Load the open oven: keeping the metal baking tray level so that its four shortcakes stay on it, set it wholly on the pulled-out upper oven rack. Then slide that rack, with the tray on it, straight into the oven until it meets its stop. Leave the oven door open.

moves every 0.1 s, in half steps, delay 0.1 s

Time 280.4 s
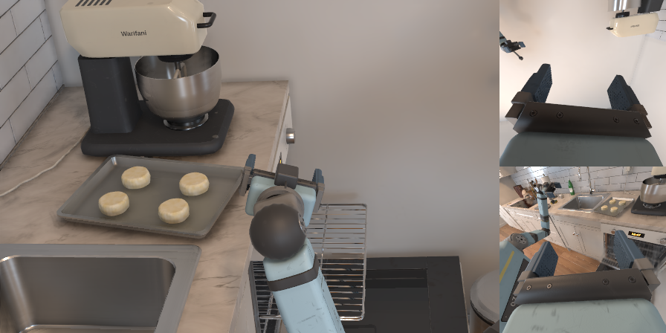C531 R625660636410507456456502590094e706748669 L496671518507509599405471510094e524758445

hold
L496496505502502499500
L490490511502504496500
L476482523502510492500
L462470538504516486497
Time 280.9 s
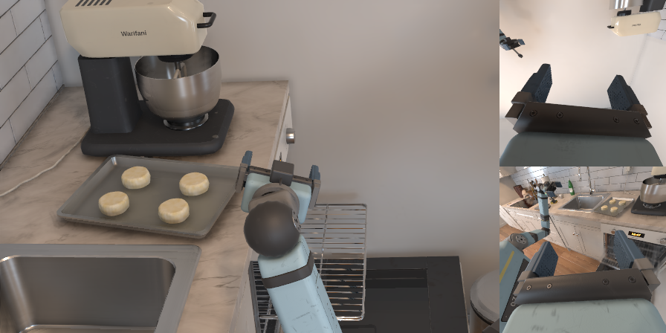C531 R625660636410507456456502590094e706748669 L495669520510508599405473512094e523757445

L453462551508518479500
L447460559510518473500
L446464562511518471500
L448468561512514470495e472464542
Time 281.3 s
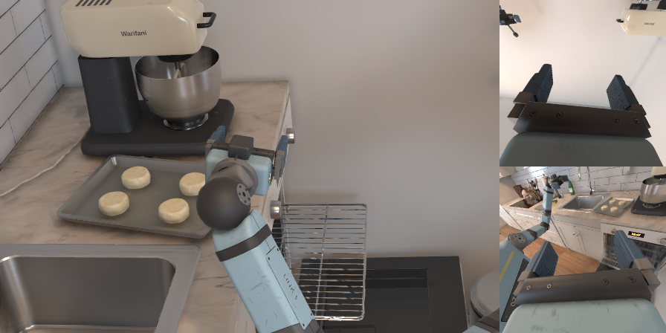C531 R625660636410507456456502590094e706748669 L482660533526498596404490526091e515741448

L454478560513510467500e477490555
L459486557514508464500e482504557
L464494554514504464500
L469502551514500464496
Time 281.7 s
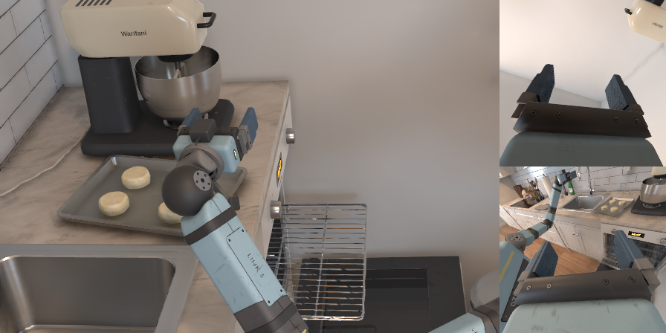C531 R625660636410507456456502590094e706748669 L474657544530483594406510532086e512739457

L475512547514496464500
L479518543512494465500
L484526540510492466500
L489532537510490466495
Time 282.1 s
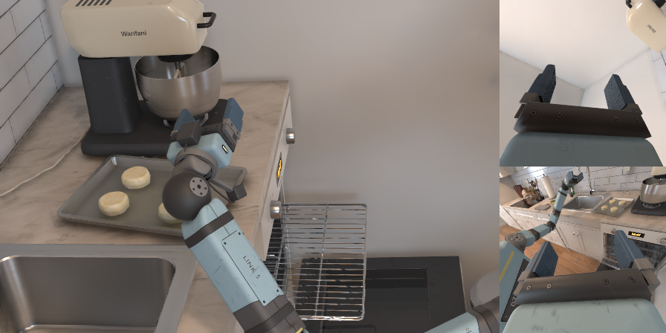C531 R625660636410507456456502590094e706748669 L468661555519465592411535531082e512747465

L494538536510488466500
L494542534509488467497
L499548533509486467500
L501552534507486465497
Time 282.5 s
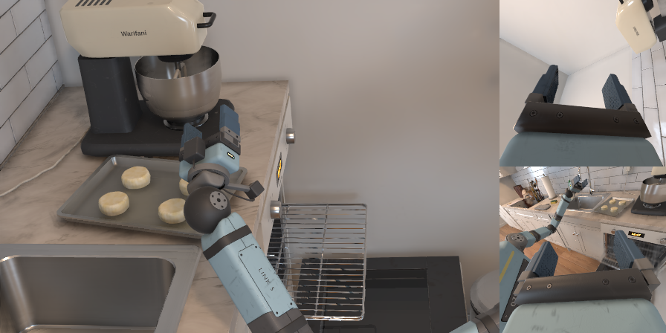C531 R625660636410507456456502590094e706748669 L466669562502457590419552527074e515753464

L501558534506486466500
L503562533506484466497
L505564536506482466500
L506566538504482467496
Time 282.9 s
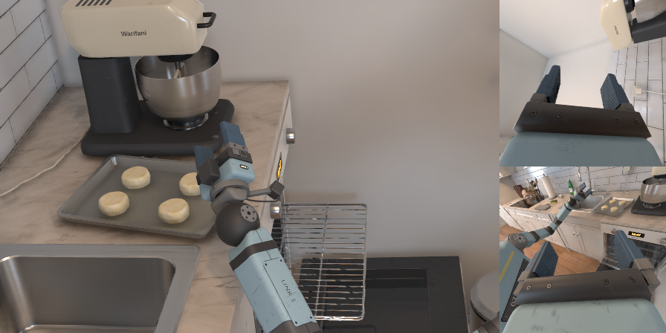C531 R625660636410507456456502590094e706748669 L467684571477455586435573521068e518755455

L505566541502484468500
L504566542502484468496
L499560542500482468500
L494554541495482468497
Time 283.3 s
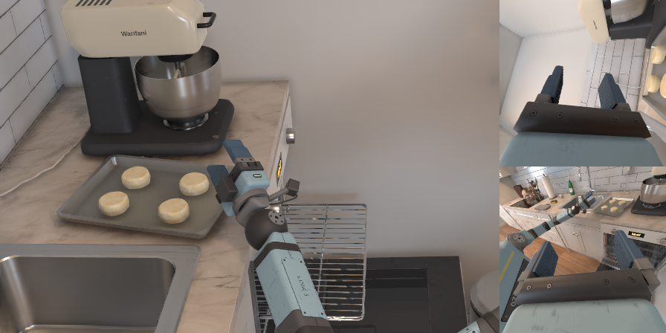C531 R625660636410507456456502590094e706748669 L468698581455462581452587515060e515741450

L492544537492482467500
L491536536492482467497
L491528533491482468500
L493522527488482468500
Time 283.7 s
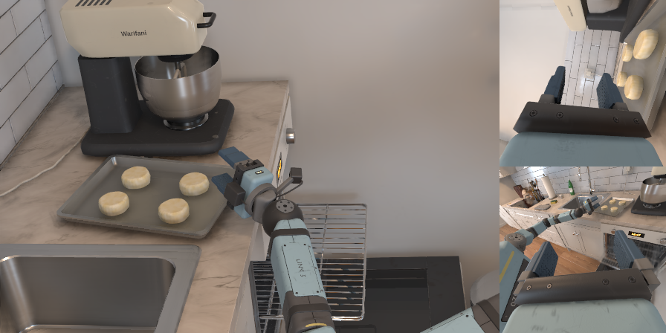C531 R625660636410507456456502590094e706748669 L466706589437479575474596505054e511736457

L494516522486482469500
L494512517487482470497
L494512513489482469500
L494510510487482470500
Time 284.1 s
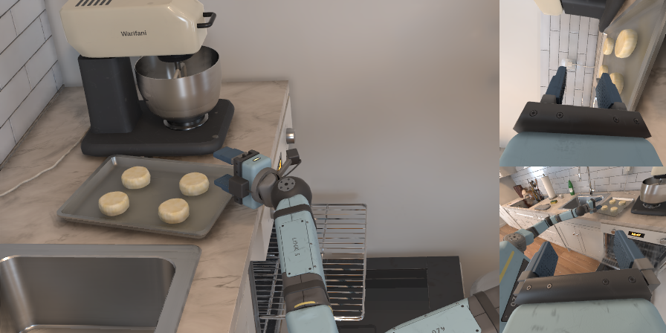C531 R625660636410507456456502590094e706748669 L465709593425503566497600493051e508733465

L496508509487482470500
L498508508487480470497
L499508505487480470500
L499508503485482471500
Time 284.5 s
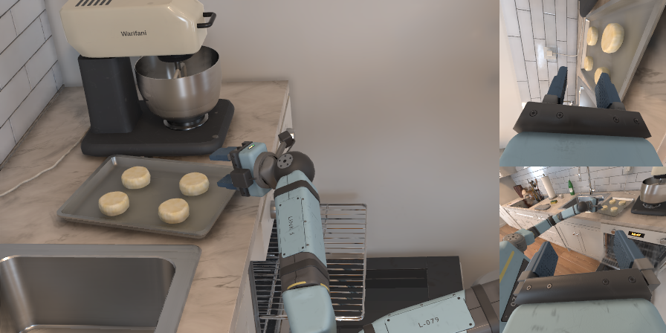C531 R625660636410507456456502590094e706748669 L464711594419527553522596485048e506732475

L499506503485482471500
L501506502487480470500
L502508499487480470500
L502508496487480473500
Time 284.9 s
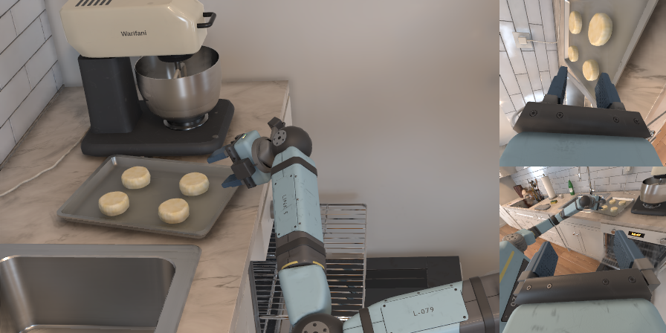C531 R625660636410507456456502590094e706748669 L464713595421547539543588480048e505731483

L503506498488484479500
L503502501491490484500
L502500499497494490500
hold
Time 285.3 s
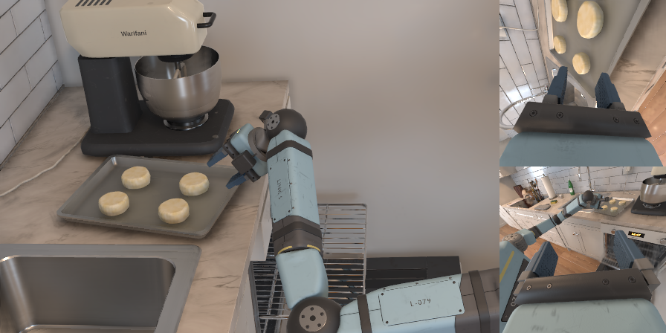C531 R625660636410507456456502590094e706748669 L465714594426561527558579479048e505729492

hold
L498502501500500500495
L500508500498500497500
L503518501496500493486
L504532502494500485500
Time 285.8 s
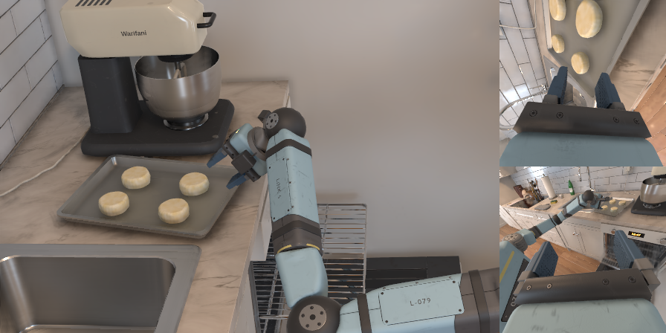C531 R625660636410507456456502590094e706748669 L465715594427563526559578479047e505729492

L506544503491500477490
L506552503491500473500
L508554505491500473497
L500550504491500480500
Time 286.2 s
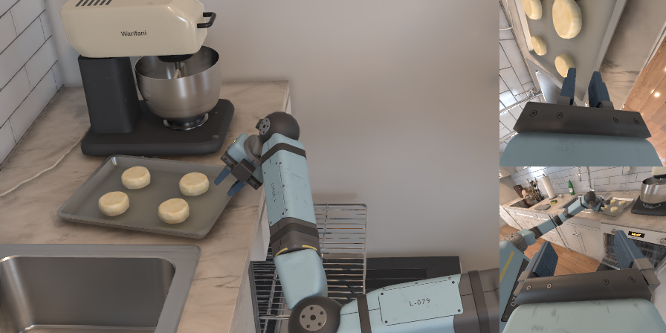C531 R625660636410507456456502590094e706748669 L466724595437575523570567475024e505731494

L493542504495500487500
L489530504
L489520504
L495510503
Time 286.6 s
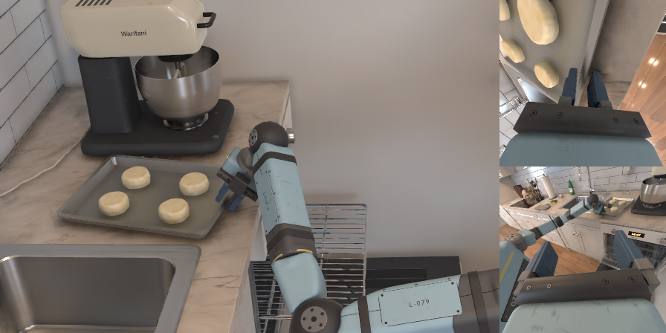C531 R625660636410507456456502590094e706748669 L465733596446582519577557472021e506734496

hold
L498502501500500500479
hold
hold
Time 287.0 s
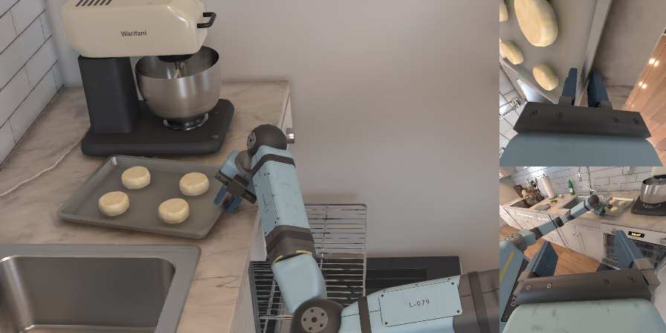C531 R625660636410507456456502590094e706748669 L464734596446582520577557472010e506734496

hold
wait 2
L502504499
L508502498
L516500495499500503500
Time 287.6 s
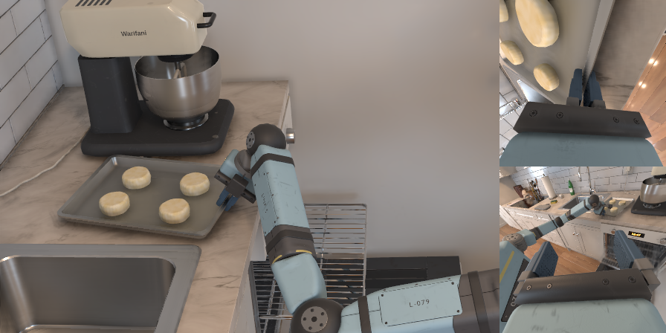C531 R625660636410507456456502590094e706748669 L464734596446582519577557472007e506734496

L532498488500500504500e498500478
L548498483501500506500e498500469
L558500480502500508500
L563502477502500508500
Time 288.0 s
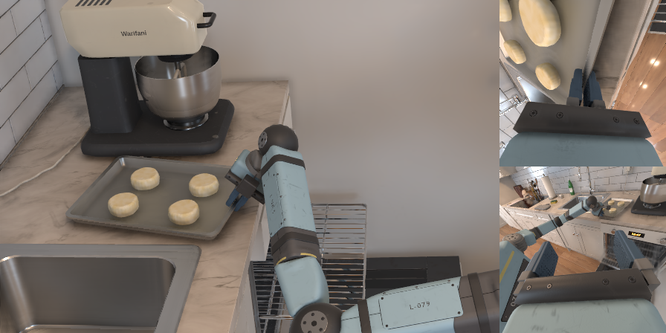C531 R625660636410507456456502590094e706748669 L471733594444581520576559473007e506734493

L565504476501502506500
L565506476501502506500
L561508478500500504500
L554510482499500503500
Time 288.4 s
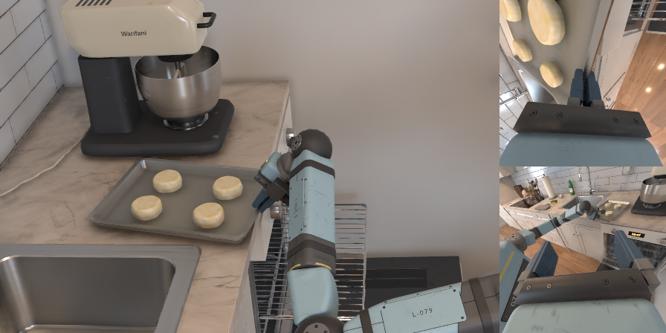C531 R625660636410507456456502590094e706748669 L484732589439576522571565474005e506736486

L541512487500500500500
L525512492500502500500
L511512496
hold
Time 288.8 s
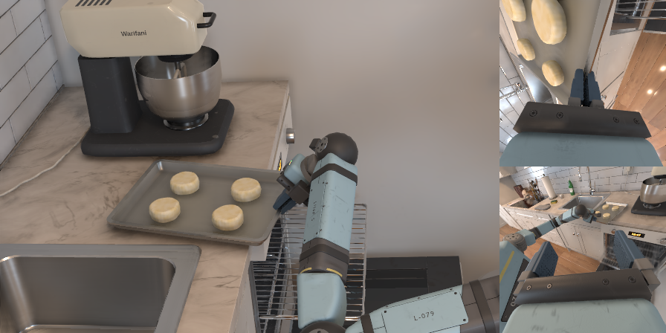C531 R626660636410507456456502590094e706748669 L494732586436574523569568475004e506736484

hold
hold
L498510501499500498540
L498510501499500498540
L498510501499500498540
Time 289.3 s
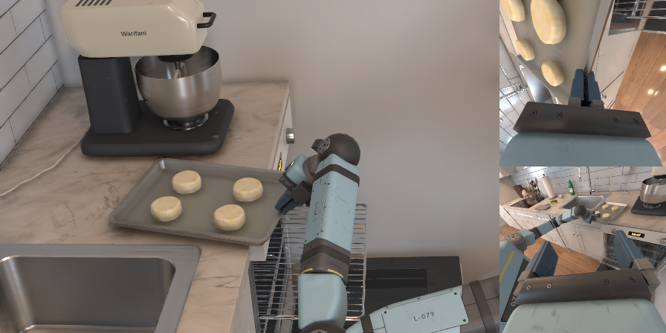C531 R625660636410507456456502590094e706748669 L494732586437574523569568475004e506736484

L498510501499500498539
hold
hold
L498500501499500503500
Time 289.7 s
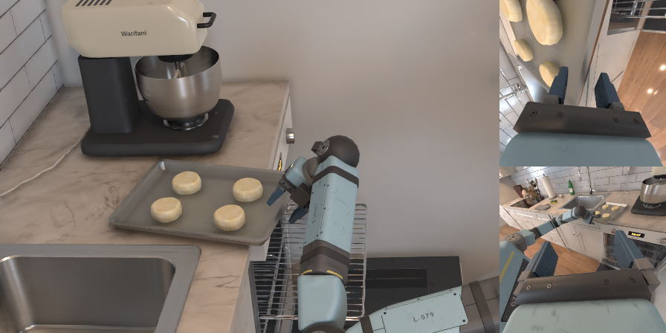C531 R625660636410507456456502590094e706748669 L494733586437574523570567474046e506737483

L496502500503500510500
L492502502508500518500
L489504504511500526500
L487504505512500532500
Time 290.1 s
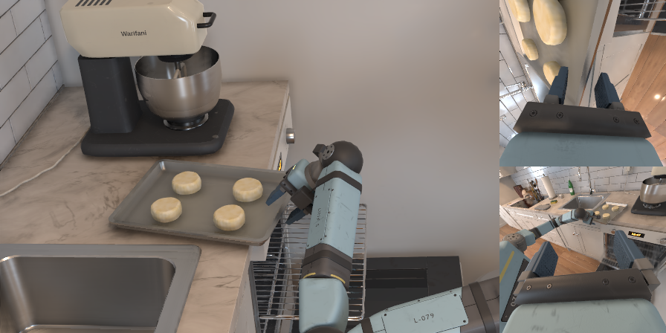C531 R625660636410507456456502590094e706748669 L492734586428564526560577478046e507737481

L487504505511500535500
L489504504512500537500
L487502505514500536500
L487500505513500534497
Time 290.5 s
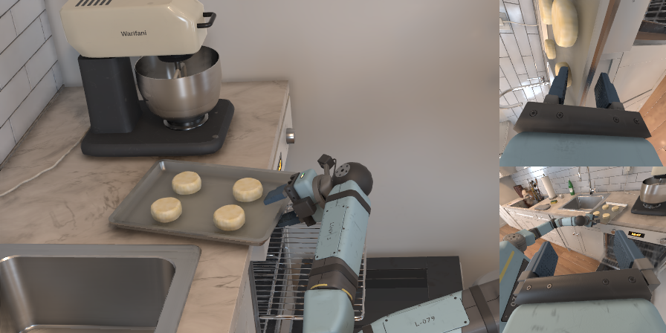C531 R625660636410507456456502590094e706748669 L489735587415543531540590485046e507739478

L487498505513500534500
L487496505514500536495
L487496505513500534500
L489498504510502529500e502504492
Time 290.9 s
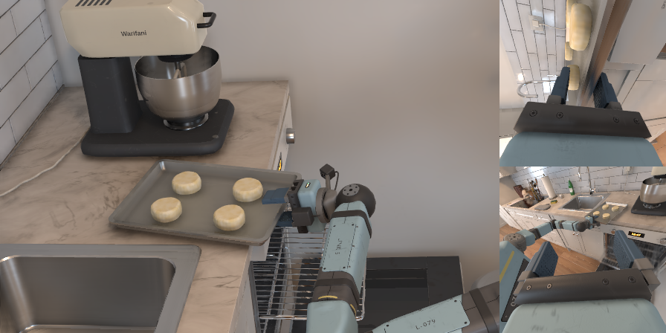C531 R625660636410507456456502590094e706748669 L486734589407512534511599496041e508742476

L492498502508502521500e500498493
L496498500505500513500
hold
hold
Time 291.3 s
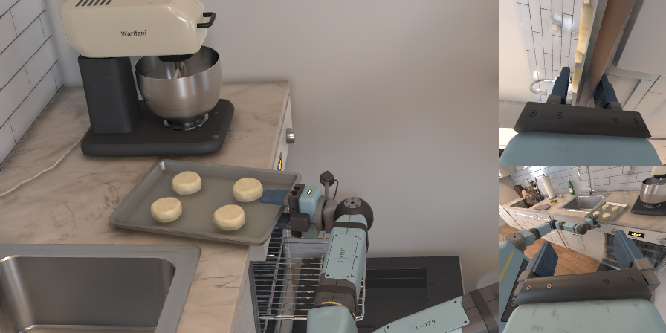C531 R625660636410507456456502590094e706748669 L485734589406500535500600500041e508742475

hold
L500500500500500500460
hold
hold
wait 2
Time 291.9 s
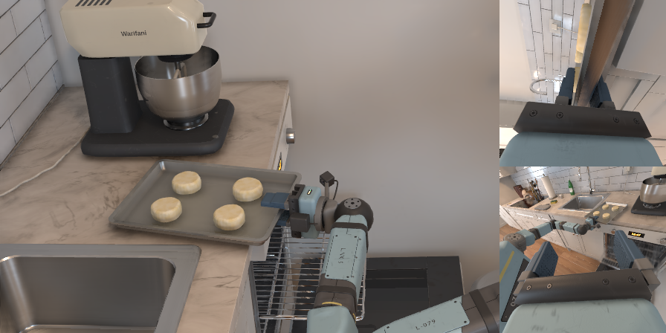C531 R625660636410507456456502590094e706748669 L485734589406500535500600500024e508742475

hold
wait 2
L502494499
L502486499499500503500
L503476498500500504500
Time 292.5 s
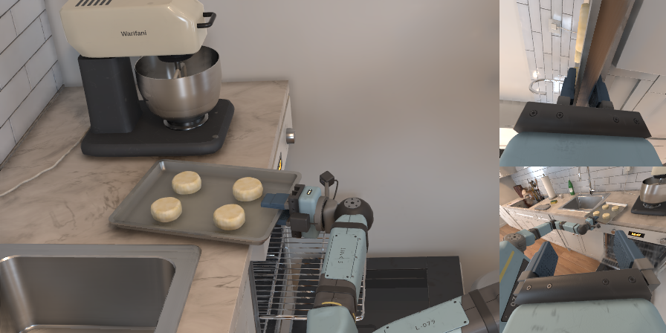C531 R625660636410507456456502590094e706748669 L485733589406502535501600499024e508741475

L506462499502500508500
L508458498
L506466499504500511500
L503478498
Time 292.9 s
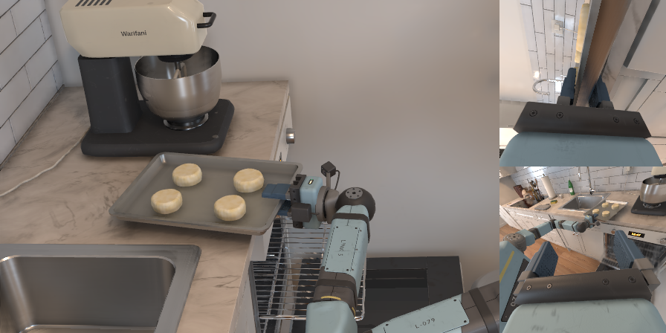C531 R625660636410507456456502590094e706748669 L486727589406501535501600499024e508740475

hold
L500492500503500510500
L500494500
hold
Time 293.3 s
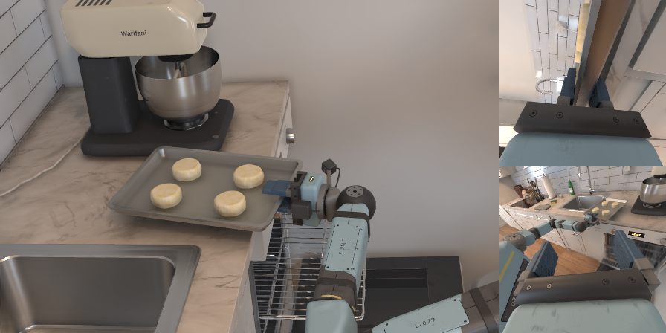C531 R625660636410507456456502590094e706748669 L486726588406498534498600500024e508740476

L508494498504500507500
L521494492
L542496485502500508500
L565496476
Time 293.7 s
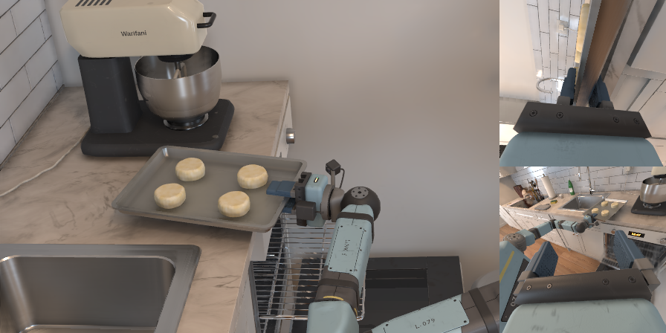C531 R625660636410507456456503590094e706748669 L489726587406498534498600501024e508740475

L582494470e501502497
L595492468e500502504
L602494480503504505500
L603496502503508505500
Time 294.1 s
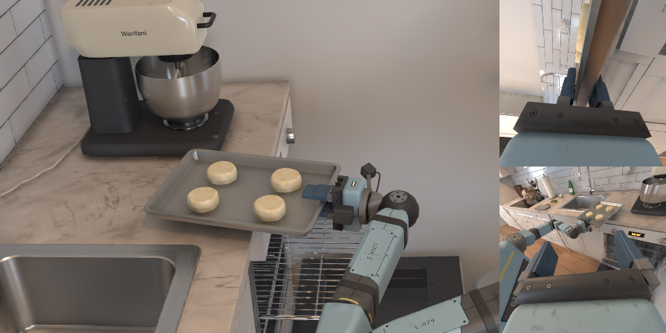C531 R625660636410507456456502590094e706748669 L511726581406498534498600500024e508742477

L601496529501512506500
L595496551501514506500e511526589
L590494563503516505500e515524596
L588496567504516507500e521522599
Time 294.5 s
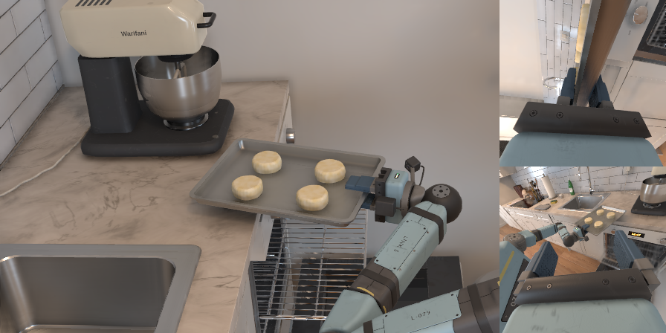C531 R625660636410507456456502590094e706748669 L532726590410498543498600500024e511749496

L588498567504516507500e525518597
L587496565503516505500e528514595
L589496564501518506500e535514591
L587500565501516506500e538512589
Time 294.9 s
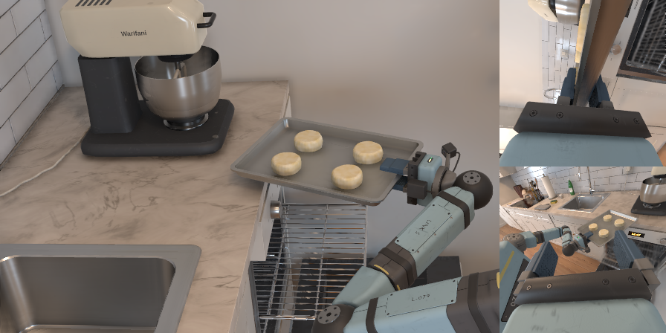C531 R625660636410507456456503590094e706748669 L551726605415498553498600500024e517753518

L583510567503516505500e540512581
L579524567503514505500e542516571
L567544563505512504500e541522555
L552564557505510504500e537528536
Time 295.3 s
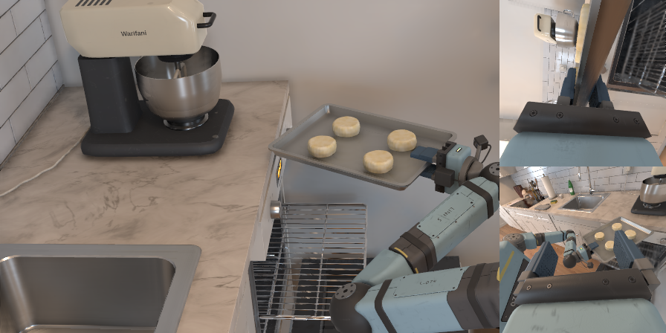C531 R625660636410507456456502590094e706748669 L569732620421498562498600500024e527758534

L538578552503508505500e533532520
L527586547503506505500e530534512
L521592539503504505500e526534505
L516596530e524534497
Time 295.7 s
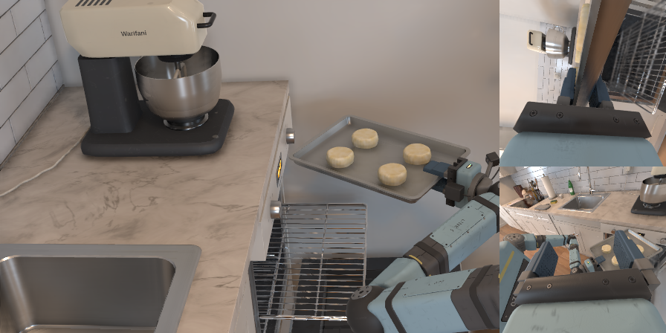C531 R625660636410507456456502590094e706748669 L575749630424498565498600501024e532764537

L508600521503502505500e522534490
L502602511e518536483
L498602504e515534482
L496602500e515532482
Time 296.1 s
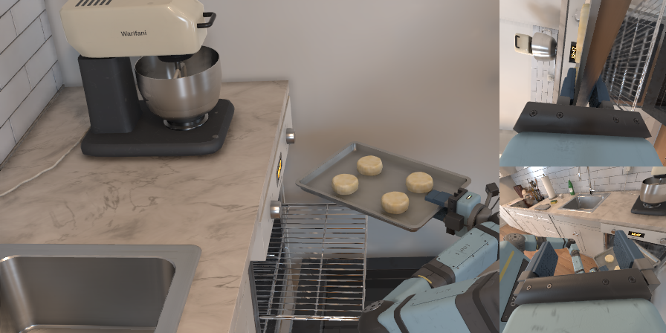C531 R625660636410507456456503590094e706748669 L577772634425498566497600500024e538772535

L493600500e518530483
L490600499e520530486
L482596501505496504500e522528490
L469588507505490504500e523526496
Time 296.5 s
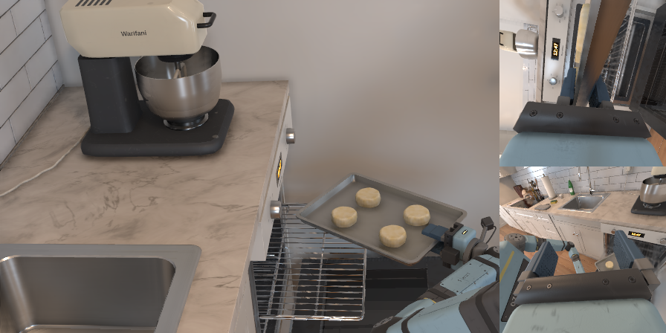C531 R625660636410507456456503590094e706748669 L574798635424498565498600501024e543781531

L453574511502484503500e523518503
L436552514503478505500e520512507
L422532518506474506500e517504513
L416518519506472506500e514498520
